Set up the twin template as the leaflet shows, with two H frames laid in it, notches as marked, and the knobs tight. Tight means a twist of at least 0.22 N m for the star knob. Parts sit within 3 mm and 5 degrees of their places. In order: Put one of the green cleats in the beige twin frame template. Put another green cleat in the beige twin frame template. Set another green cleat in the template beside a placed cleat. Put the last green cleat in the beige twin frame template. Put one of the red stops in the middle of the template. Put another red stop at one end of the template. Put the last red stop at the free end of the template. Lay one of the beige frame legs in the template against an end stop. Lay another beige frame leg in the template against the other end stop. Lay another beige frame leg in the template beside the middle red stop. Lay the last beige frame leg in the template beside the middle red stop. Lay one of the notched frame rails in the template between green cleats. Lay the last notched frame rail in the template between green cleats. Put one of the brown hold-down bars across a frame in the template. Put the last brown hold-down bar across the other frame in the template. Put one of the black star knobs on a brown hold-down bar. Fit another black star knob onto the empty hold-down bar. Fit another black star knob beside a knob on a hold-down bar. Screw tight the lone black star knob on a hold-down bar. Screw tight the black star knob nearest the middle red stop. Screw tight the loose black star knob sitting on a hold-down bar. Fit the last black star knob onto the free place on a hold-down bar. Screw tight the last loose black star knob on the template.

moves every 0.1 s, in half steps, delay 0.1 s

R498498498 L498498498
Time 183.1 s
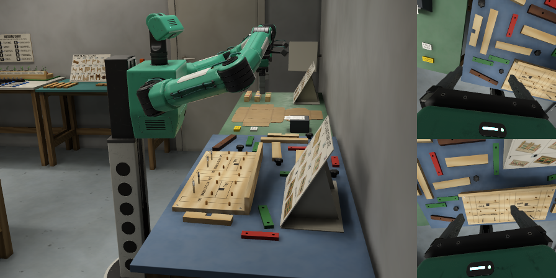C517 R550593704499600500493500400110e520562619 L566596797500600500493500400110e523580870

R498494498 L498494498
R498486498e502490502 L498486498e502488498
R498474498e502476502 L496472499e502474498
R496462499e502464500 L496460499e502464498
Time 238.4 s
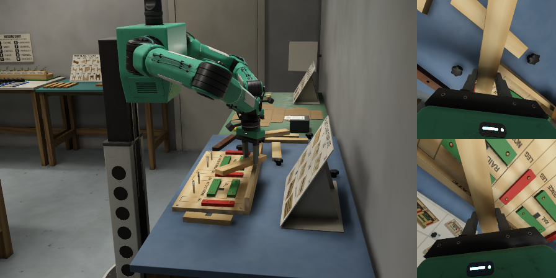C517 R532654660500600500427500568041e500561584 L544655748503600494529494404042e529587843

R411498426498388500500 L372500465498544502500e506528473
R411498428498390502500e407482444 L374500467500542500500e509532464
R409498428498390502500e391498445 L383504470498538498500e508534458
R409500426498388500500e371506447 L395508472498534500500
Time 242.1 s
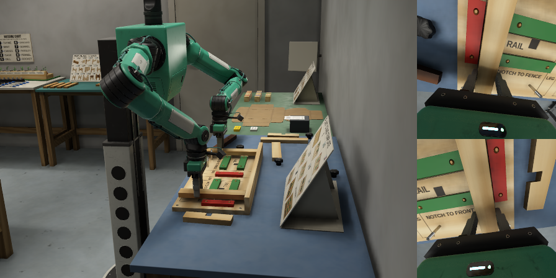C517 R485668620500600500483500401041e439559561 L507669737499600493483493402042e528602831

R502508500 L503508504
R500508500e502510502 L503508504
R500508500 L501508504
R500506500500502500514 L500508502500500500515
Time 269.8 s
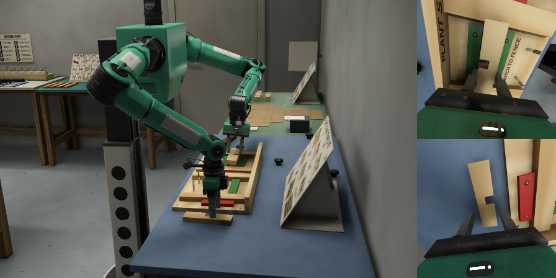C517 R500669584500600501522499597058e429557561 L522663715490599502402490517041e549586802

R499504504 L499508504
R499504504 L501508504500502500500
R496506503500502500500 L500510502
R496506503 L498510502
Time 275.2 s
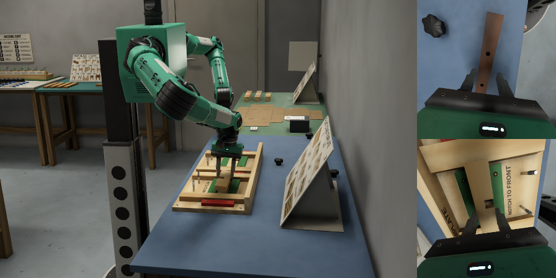C517 R509663647489599502402489517041e474572570 L512669796500600500409500541048e500563873

R498510500 L502506500
R498510500 L502506498
R498510500 L502508498
R498508500 L500510500
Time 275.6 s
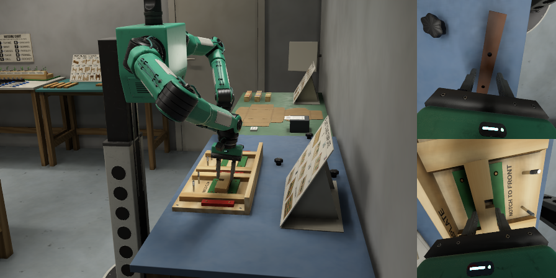C517 R509665647489599502402489517041e475573571 L513671796500600500409500541048e501564873

R500508498 L498508500
R500508498500500498500 L496508501
R500508500499500496500 L498508500
R498508500499500494500 L498508500
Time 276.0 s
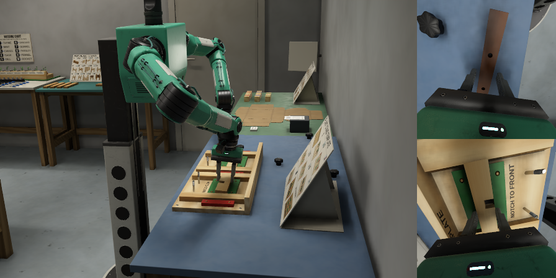C517 R509667647490600502402490517041e475574571 L513673796500600500409500541048e502565872

R496508501499500490500 L498508500
R494506501499500490500 L498508500
R496504501499500492500 L498506498
R498502500499500494500
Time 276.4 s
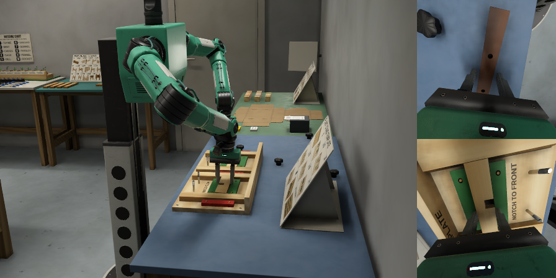C517 R509669647496600501402496517041e474575571 L513675796500600500409500541048e502566871

hold
hold
hold
R498500500500500500515 L498500500500500500470
R498500498500500500511
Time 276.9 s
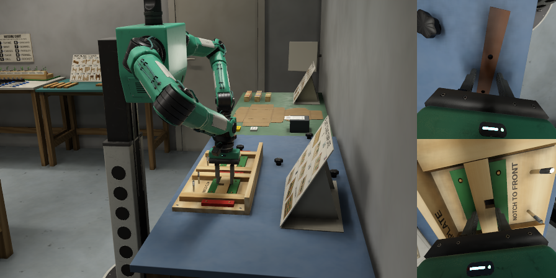C517 R509669647498600501401498517041e473576571 L513675796500600500409500541048e503567871

hold
L498498500
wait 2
R498488498 L500490498
R497472492 L499478492
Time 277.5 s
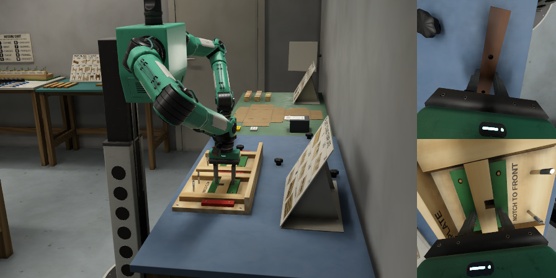C517 R509669647498600501402498517052e473576571 L513676796500600500409500541031e503567871

R495452464500498498500 L502456473500498498500
R493436432500496498500 L507438447500496498500
R489430396500494500500 L510430414500494500500
R488438374500494500500 L509432390500492500500e597516432
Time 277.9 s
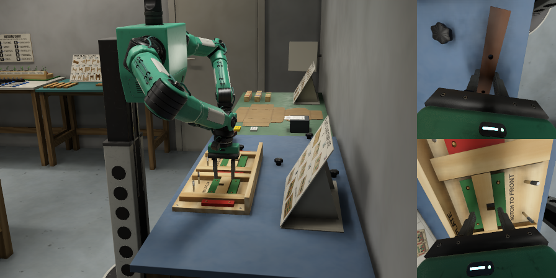C517 R508660640499600500401499516052e465569566 L514668791500600500408500539031e505566870

R487460364498492500500 L505444378500490500500
R486480361498492500500 L498458373500490500500
R487494364500492500500 L487478377500490500500
R487498366500492498500 L479492378500490500500
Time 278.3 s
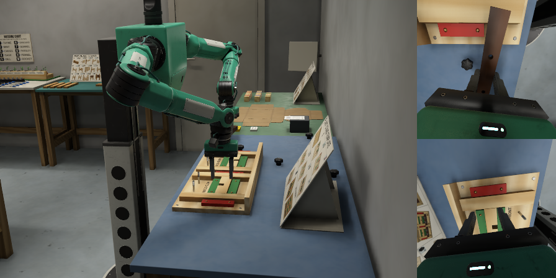C517 R506651613499600500401499510052e440557560 L515656766500600500406500533031e526571853

R486498375498494498500 L469498379500490500500e576556364
R488498389498494498500 L461498380498490500500e561554360
R493498424 L451498384498490500500e545554360
R494498460498498500500 L446500390498490500500
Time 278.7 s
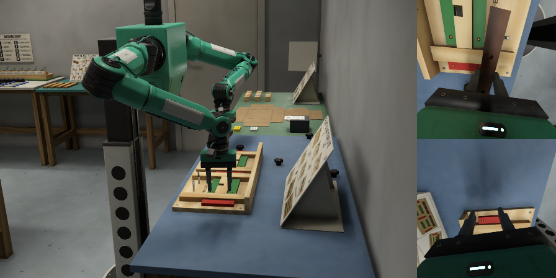C517 R504651586500600501400500505052e425553561 L509655740500600501403500526031e542583824

R496496486 L442502401498490500500
L444506415500492498500
L457508441500494498500
L473508467
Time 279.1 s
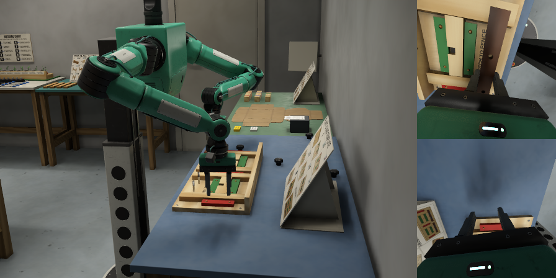C517 R503651580500600500400500505052e423552561 L498656718500600500402500519031e546595797

L488506490
hold
L498500502
hold
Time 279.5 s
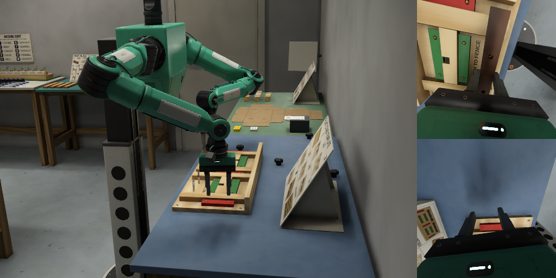C517 R503651581500600500400500505052e423552561 L494658713501600500402501517031e545598791

hold
hold
hold
R499496506 L501498506
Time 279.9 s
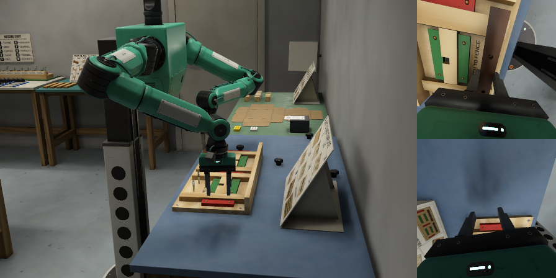C517 R503651580500600500400500505052e423552561 L494658713501600500402501517031e545598791

hold
hold
hold
L498500502
L498504502500498500500
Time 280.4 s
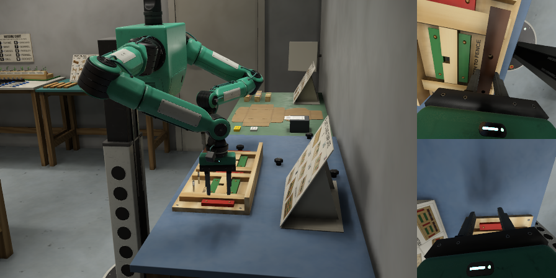C517 R503651581500600500400500505052e423552561 L495658714501600500402501517031e545598791

L498508502
L498510502
L498510502
L498510502
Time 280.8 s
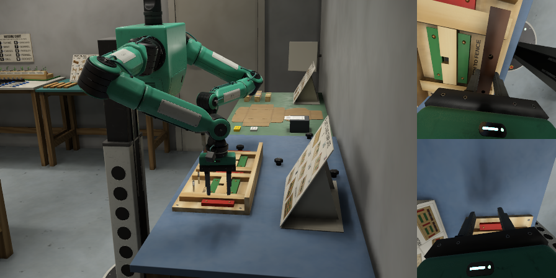C517 R503651581500600500400500505052e423552561 L495659714500600500401500517031e544599792

L498510502
L498510502
L498510500
L498510500
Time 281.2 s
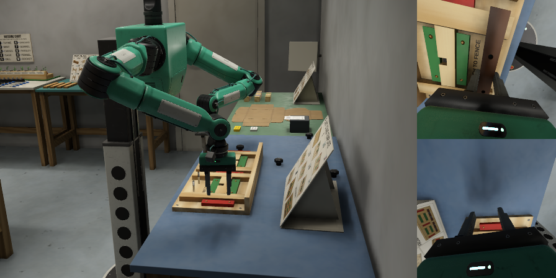C517 R503651581500600500400500505052e423552561 L495662714501600500401500517031e543600792

L498510502
L498510502
L498510502
L498510502
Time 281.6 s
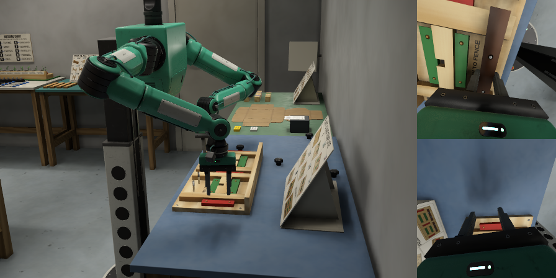C517 R503651581500600500400500505052e423552561 L495665714500600500401500517031e543601792

L498508502
L498508502
L498506502498500500515
L498504502500500500511
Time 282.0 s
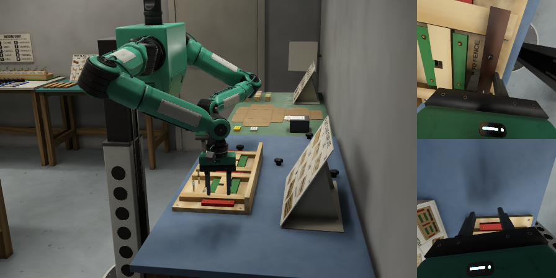C517 R503651581500600500400500505052e423552561 L495667714500600500401500517031e542602792

hold
R500498502
hold
R498498502
